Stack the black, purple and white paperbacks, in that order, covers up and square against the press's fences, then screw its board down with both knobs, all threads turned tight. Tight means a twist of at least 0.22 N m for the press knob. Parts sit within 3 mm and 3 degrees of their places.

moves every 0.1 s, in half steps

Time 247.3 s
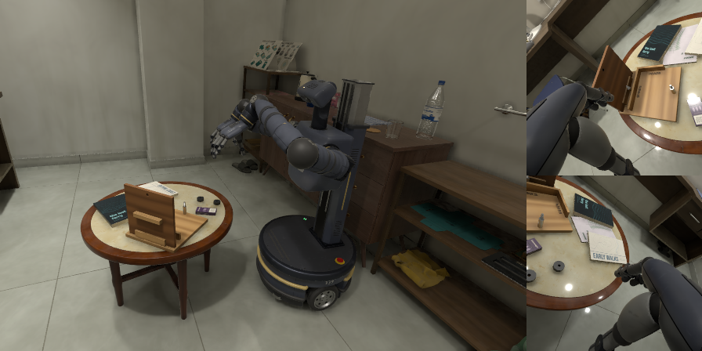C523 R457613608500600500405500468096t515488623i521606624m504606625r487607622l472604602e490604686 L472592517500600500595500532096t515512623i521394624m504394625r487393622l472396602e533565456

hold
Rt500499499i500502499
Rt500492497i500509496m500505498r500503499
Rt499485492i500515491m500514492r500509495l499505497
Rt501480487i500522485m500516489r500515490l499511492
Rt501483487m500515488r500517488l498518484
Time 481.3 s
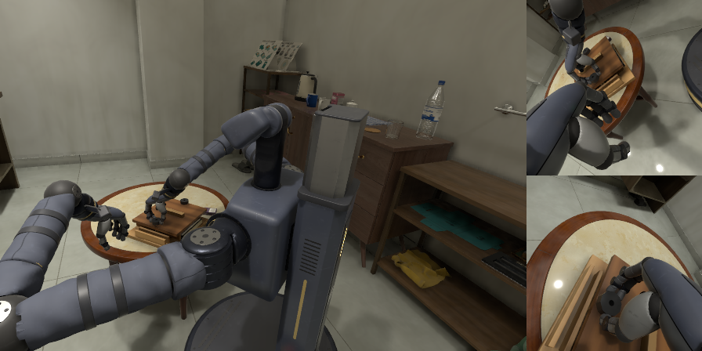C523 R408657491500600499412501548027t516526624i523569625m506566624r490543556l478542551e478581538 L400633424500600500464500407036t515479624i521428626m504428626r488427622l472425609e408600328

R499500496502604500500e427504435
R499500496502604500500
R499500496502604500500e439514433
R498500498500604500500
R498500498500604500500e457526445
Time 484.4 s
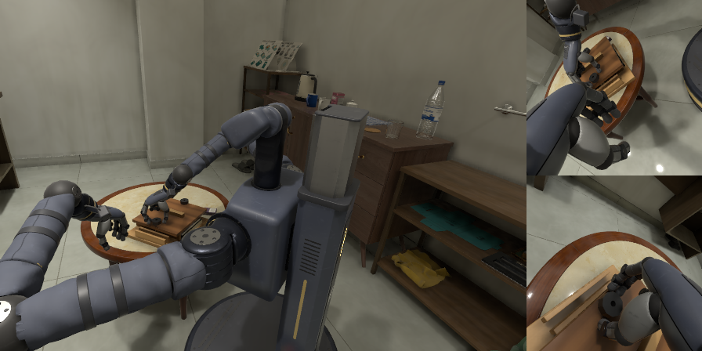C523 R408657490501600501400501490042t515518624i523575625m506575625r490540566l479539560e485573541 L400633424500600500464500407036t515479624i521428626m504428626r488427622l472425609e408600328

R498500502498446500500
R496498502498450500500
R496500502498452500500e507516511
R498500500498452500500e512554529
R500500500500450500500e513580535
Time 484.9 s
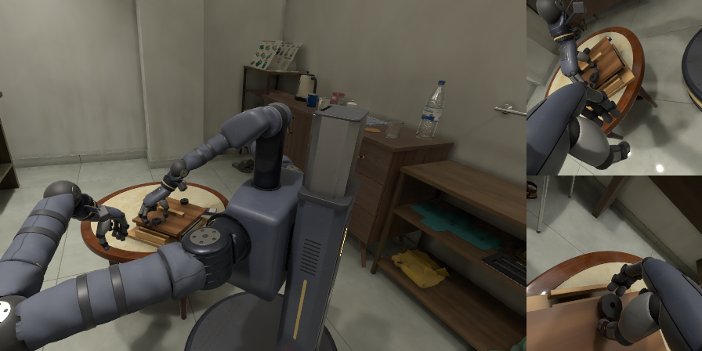C523 R407657490501600500416501446042t515518624i523575625m506575625r490540566l479539560e487575543 L400633424500600500464500407036t515479624i521428626m504428626r488427622l472425609e408600328

R500500502500450500500e510588529
R500500502500446500500
R500500500498434500500
R500500498498422502500
R500500498500410502500
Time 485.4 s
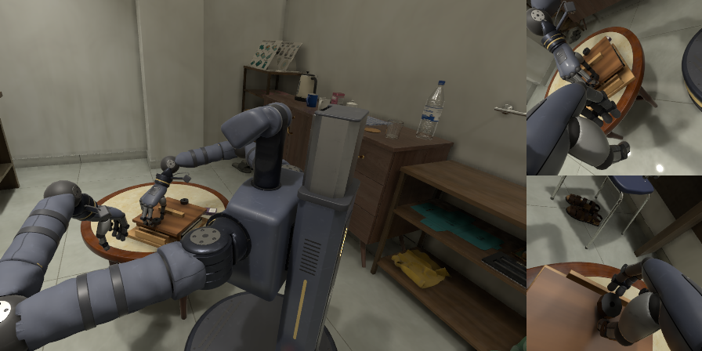C523 R407657490500600500462500407042t515518624i523575625m506575625r490540566l479539560e485594546 L400633424500600500464500407036t515479624i521428626m504428626r488427622l472425609e408600328

R500500498500398500500e434532456
R500500498500392500500
R498500498500392500500
R500502498500392500500e419504420
R500502498500390502500t500501500i500499500m500499500
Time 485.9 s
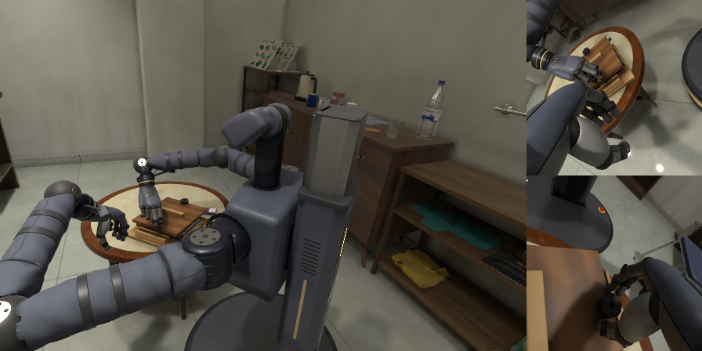C523 R407657490500600499558499418042t515518624i523575625m506575625r490540566l479539560e466601530 L400633424500600500464500407036t515479624i521428626m504428626r488427622l472425609e408600328

R500500500502390502500t500510500i500490500m500490500e437488417
R500500500502392500500t500503500i500499500m500499500
R500498500504422499500t500509498i500497499m500497499r500500498l500500498
R500500500504462499500t500515496i500496499m500497498r500500497l500500497
R500500502502486502500t501519495i499493498m499493497l501500497
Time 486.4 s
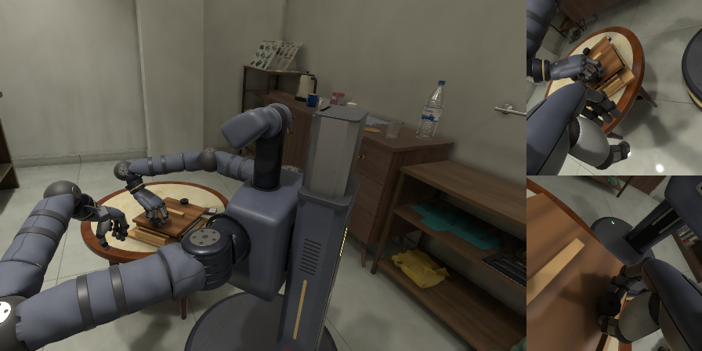C523 R407657490501600499596499473030t516524624i523569625m506568624r490540564l479539558e455599515 L400633424500600500464500407036t515479624i521428626m504428626r488427622l472425609e408601328

R500498500502492502500t501517496r500500497l501500497
R502498500504498501500t501519495i499492498m500494499r500500497
R502498500504506499500l500500498
R500498500502534500500r500500497l500500498
R500500500502570500500m500496499l500500498e525500541
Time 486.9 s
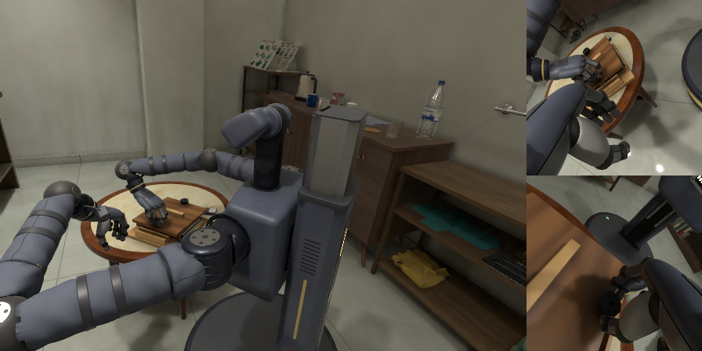C523 R407657490501600499591499458028t515525624i523569624m506566624r491540560l479539554e455600516 L400633424500600500464500407036t515479624i521428626m504428626r488427622l472425609e408601328

R500498502502594502500r500501497l500501498
R500498500502602500500l500501498
R500498500502606500500e563502579
R500498500502606500500t504519495r499501499l500501499 Le500500500
R500498502502606500500e578486575
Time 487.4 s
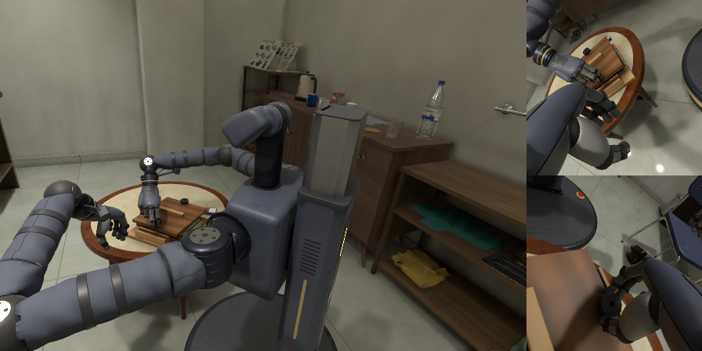C523 R407657490501600500519500402027t514525624i523568624m506567624r490541557l479541552e470600534 L400633424500600500464500407036t515479624i521428626m504428626r488427622l472425609e408600328

R500498502500606500500
R502498500500602500500t505519495r500501499l500501499e576470555
R502498500500598500500
R502498500500590502500e543442523
R502498498500574502500
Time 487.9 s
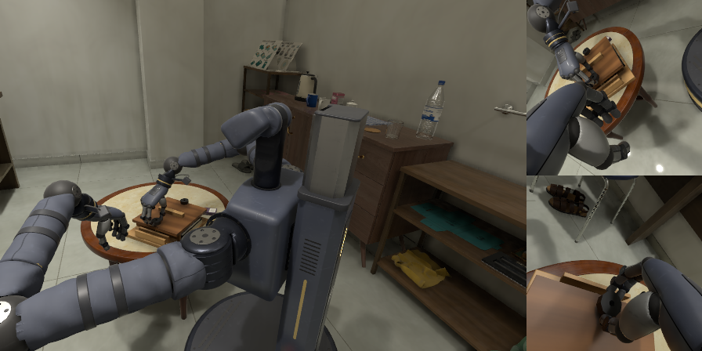C523 R407657491501600500436501423027t515526624i523569625m506567624r490542556l478542551e487591546 L400633424500600500464500407036t515479624i521428626m504428626r488427622l472425609e408601328

R502500498500564500500e511430494
R502500498500562500500
R502500498502558500500e496440482
R502500498500556500500e497478492
R502500498500556500500e498510502
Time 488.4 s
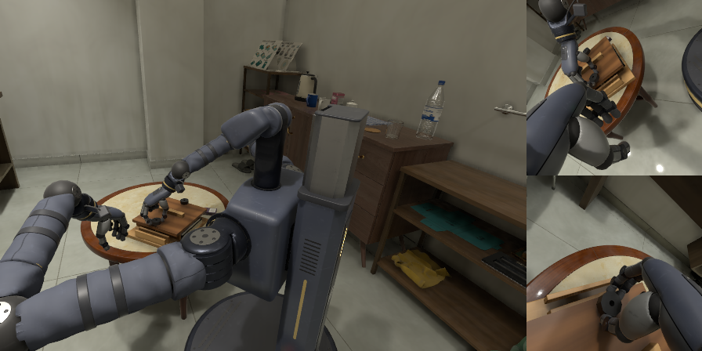C523 R407657491501600500406501467027t515526624i523569625m506567624r490542556l478542551e488577544 L400633424500600500464500407036t515479624i521428626m504428626r488427622l472425609e408601328

R502500498500562500500
R502500498502574502500
R501500496502584502500
R501500496500592500500
R500500498500600500500
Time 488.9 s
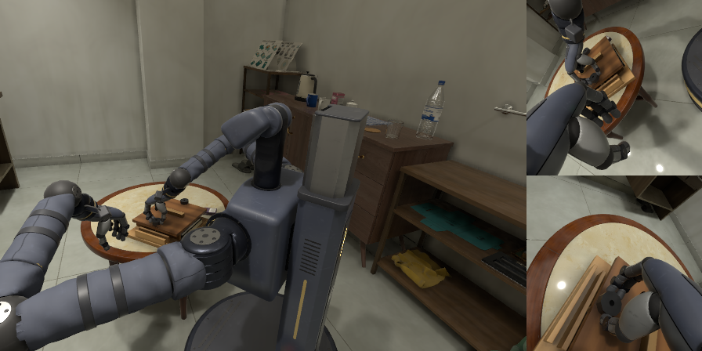C523 R408657491501600499409501541027t515526624i523569625m506567624r490542556l478542551e481581541 L400633424500600500464500407036t515479624i521428626m504428626r488427622l472425609e408601328

R500500498502604500500e428498441
R499500496502604500500
R499500496502604500500
R500500498502604500500t505518495i499491498m500494498r500501500e441520437
R500500498502604500500
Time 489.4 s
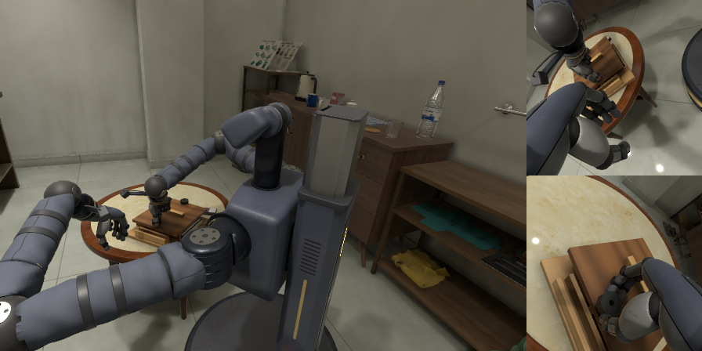C523 R408657490501600500482501598027t516526624i524569625m506567624r490543556l478542551e463584525 L400633424500600500464500407036t515479624i521428626m504428626r488427622l472425609e408601328

R498500498502604500500e456522443
R498500498502604500500e462498438
R498500498502600500500e470482441
R498500498502566502500e483484462
hold
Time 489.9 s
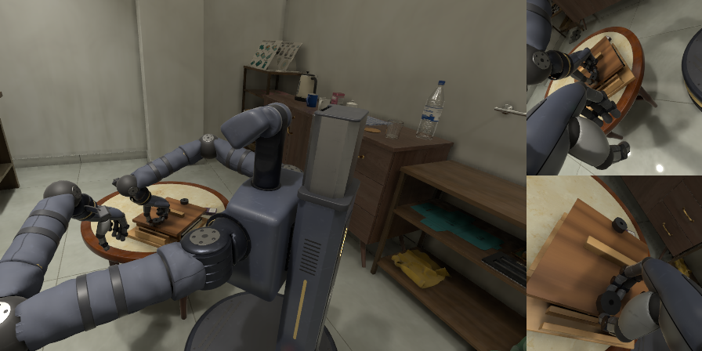C523 R408657490501600500556500583027t517526624i524570625m506567624r490543556l478542551e454584511 L400633424500600500464500407036t515479624i521428626m504428626r488427622l472425609e408601328

Rt502515496i499491498m499496499
R500500502500500500500t501511497i499493499m499498499
Rt501509498i499495499m500498500
R500500500500502500500t501504500i500498500m501499500
R502500500t501500500i500501500m501500500
Rt500499500i500502500m500502500
R500500500500498500500t500497500i500503500m500503500
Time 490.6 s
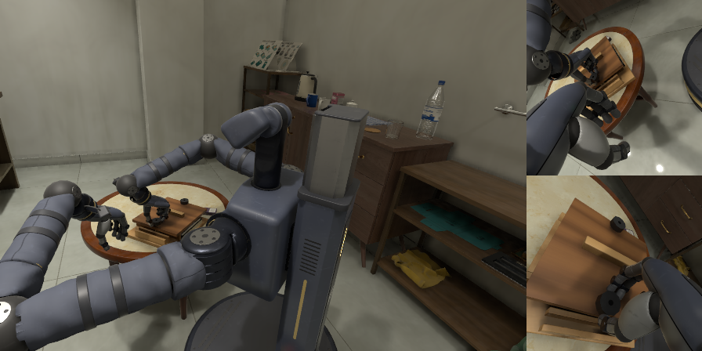C523 R408657490501600500557500582031t517524624i524571625m507568624r490543556l478542551e454584511 L400633424500600500464500407036t515479624i521428626m504428626r488427622l472425609e408601328

R498500500500488500500t500496500i500504500m500504500
R498500502500474500500i500503500
R499500504500444502500t499497500i500501500m500503500r500499502l500499503
R500500502498412502500t499498500m500503501r500498506e526462531
R502498500498396500500t498498500m500503501r500499505l501498506
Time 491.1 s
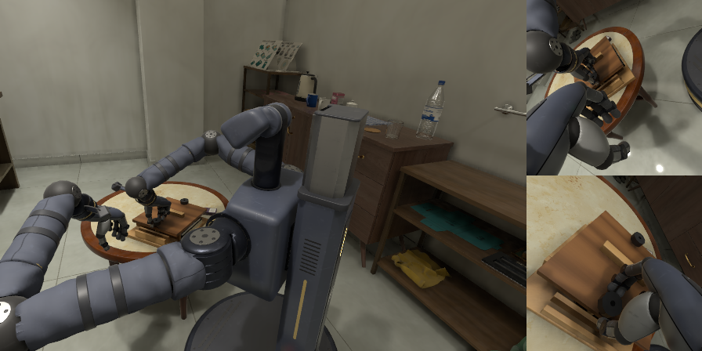C523 R407657490500600500518500598039t517520624i524575625m507573624r490542558l478541553e457580515 L400633424500600500464500407036t515479624i521428626m504428626r488427622l472425609e408601328

R500498502500392500500i500501500r500499503l500499504
R498500502500392500500r500500502l500500503e550472558
R500500502498392500500r500500502l500500502
R500498500498392500500r500500502e565486566
R500498502498394502500r500500502
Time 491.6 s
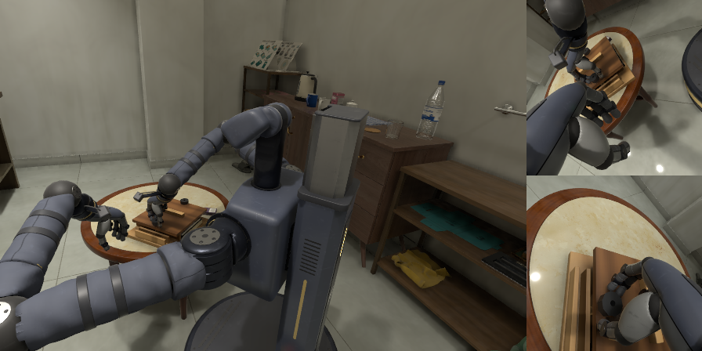C523 R407657490501600500425501566042t515518624i524575625m507575625r490541563l478540558e471573530 L400633424500600500464500407036t515479624i521428626m504428626r488427622l472425609e408601328

R498500502498394502500r500500502l501500501e573498563
R498500502498394500500
R498498500498412500500r500499501e547496532
R498498502498436500500r500499501l500499501e525482509
R498500502498446500500e512474496
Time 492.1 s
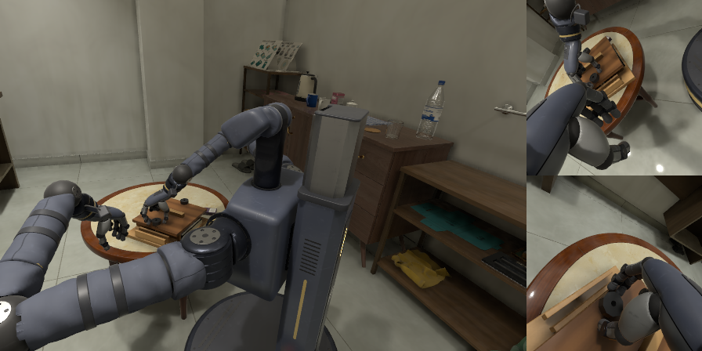C523 R407657490501600501401501486042t515518624i524575625m507575625r490540565l479539559e485571540 L400633424500600500464500407036t515479624i521428626m504428626r488427622l472425609e408601328

R498500500498448500500
R496498502498450502500e507514511
R496498502498452502500e514552528
R498500500498452500500e513582535
R500502500500452500500e510586529
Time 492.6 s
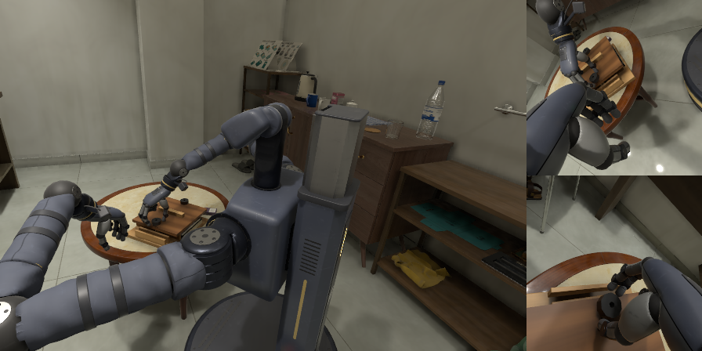C523 R407657490501600500418500443042t515518624i524575625m507575625r490540566l479539560e488579545 L400633424500600500464500407036t515479624i521428626m504428626r488427622l472425609e408601328

R500500502500446500500
R500500502500434500500
R500500498498422500500
R500500498498412500500
R500500498500400502500
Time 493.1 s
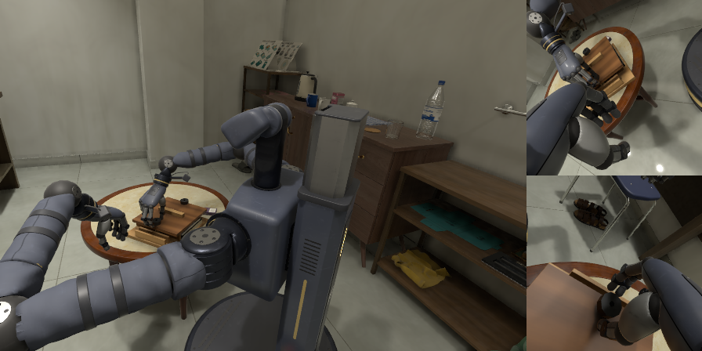C523 R407657490501600500469500405042t515518624i524576625m507575625r490540566l479539560e482597544 L400633424500600500464500407036t515479624i521428626m504428626r488427622l472425609e408601328

R500500498500392502500e426520443
R500502498500390500500
R500500498500392500500
R502500498500392500500t500501500m500499500e427496417
R500500500502390502500t500509500i500491500m500491500
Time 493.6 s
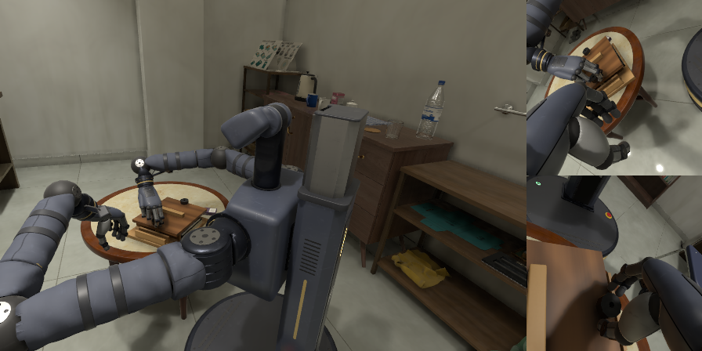C523 R407657490501600498564498423042t515518624i524576625m507575625r490540566l479539560e462601526 L400633424500600500464500407036t515479624i521428626m504428626r488427622l472425609e408601328

R500500500502390502500t500503500i500499500m500499500
R500502500504418499500t500510499i499496500m500496499r500500499l500501498e469488446
R500500500504458499500t501515496i499496499m499496498r500500497l501500497
R500498500504484501500t501519495i499492498m499492497l501501497
R500500500502494502500t501518495r500500497l501501497
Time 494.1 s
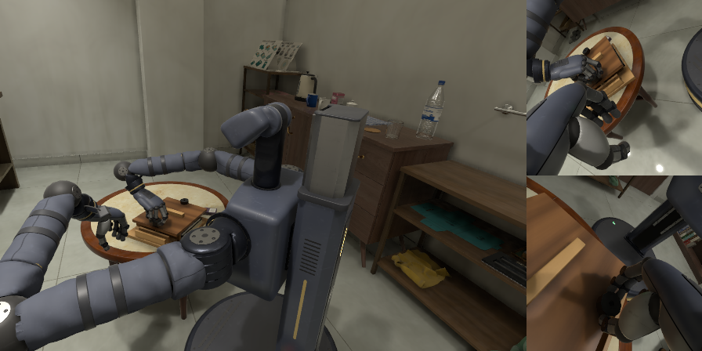C523 R407657490501600499596499474028t516525624i523569625m506567624r490540563l479539557e455599514 L400633424500600500464500407036t515479624i521428626m504428626r488427622l472425609e408600328

Rt501520495i500492499m500494499r500500497
R502498500502504500500t500519495r500500497l500500498
R502498500502530500500i499491498r500500497l500500498
R500500502504568499500i499492498r500500497l500500498
R500500502504592499500t502520494l500501498e538504560
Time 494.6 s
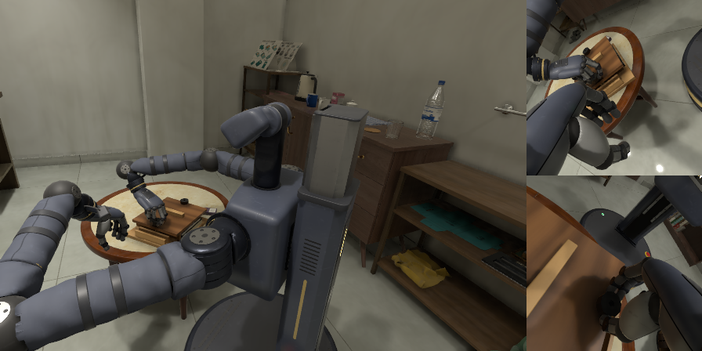C523 R407657490501600500588499452027t514525624i524568625m506566624r491540559l479540554e457600518 L400633424500600500464500407036t515479624i521428626m504428626r488427622l472425609e408600328

R500498500502602500500r500501498l500501498
R500498500502606500500
R500498502502606500500e575496581
R502498502502606500500t504519495r499501499l500501499
R502498500502606502500e579480568
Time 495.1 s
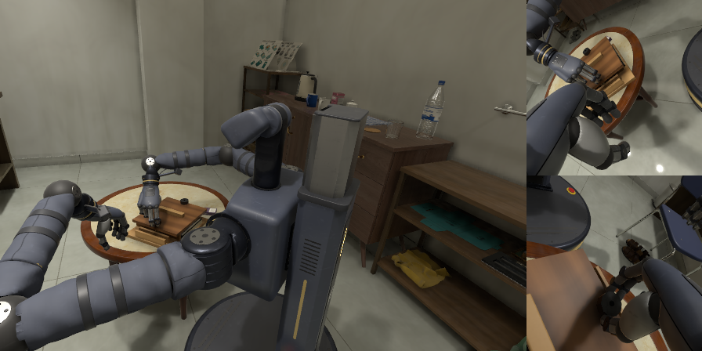C523 R407657490501600501511500401027t514525624i524568625m506567624r490541557l478541552e473600538 L400633424500600500464500407036t515479624i521428626m504428626r488427622l472425609e408601328

R502498500500602502500
R502498500500598502500t505519495m500494498r500502499e562460540
R502498500500590500500e546442524
R502498500500576500500e527432509
R502500500500566502500
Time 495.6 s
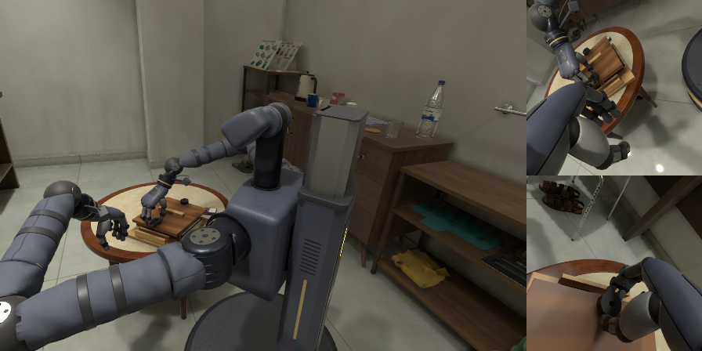C523 R407657491501600500433501426027t515525624i524569625m506566624r490543556l478542551e488588547 L400633424500600500464500407036t515479624i521428626m504428626r488427622l472425609e408601328

R502500498500562502500
R502500498500558500500
R504500498500554500500e497472490
R504500498500554500500t505519495e498508500
R502500498500558500500e494522503
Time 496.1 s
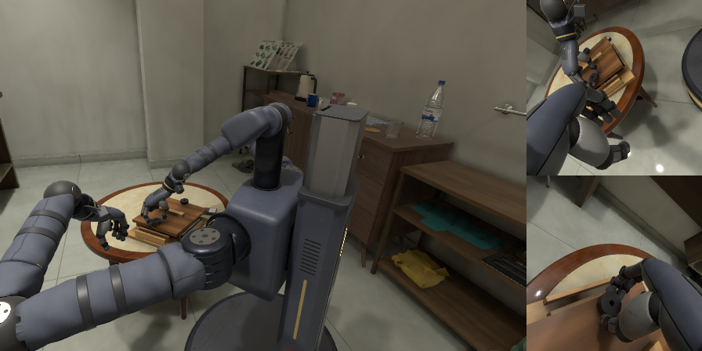C523 R407657491501600500405501470027t515526624i524569625m506567624r490543556l478542551e488579545 L400633424500600500464500407036t515479624i521428626m504428626r488427622l472425609e408601328

R502500498500570500500
R501500496500582500500
R501500496502592500500e447500467
R501500496502598500500
R499500496502602502500e428496441
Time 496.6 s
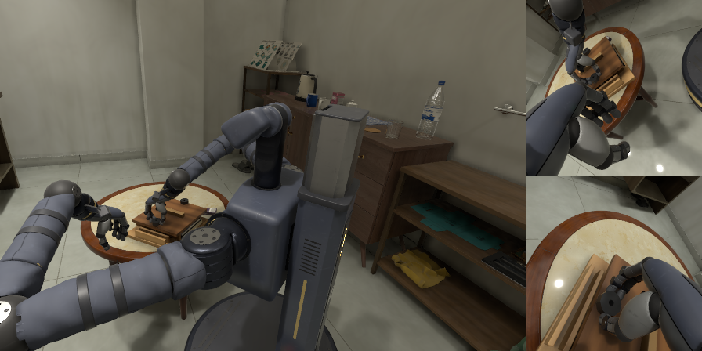C523 R408657491501600500411501546027t517526624i524569625m506566624r490543556l478542551e478582539 L400633424500600500464500407036t515479624i521428626m504428626r488427622l472425609e408601328

R499500496502604500500
R499500496502604500500
R498500496502604500500e439518435
R498500496502604500500
R498500498502604500500e454528443
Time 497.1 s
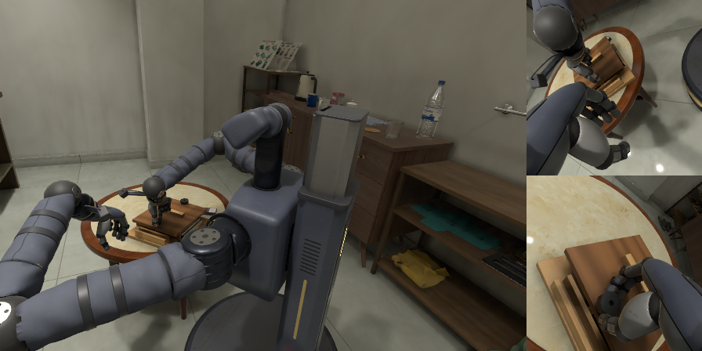C523 R408657490501600500488500599027t517526624i524569625m506566624r490543556l478542551e461585522 L400633424500600500464500407036t515479624i521428626m504428626r488427622l472425609e408601328

R498500498502604500500e462506442
R498500498502604502500i498491498e468482440
R498500498502574502500e480480456
R498500500500532502500
Rt502517495
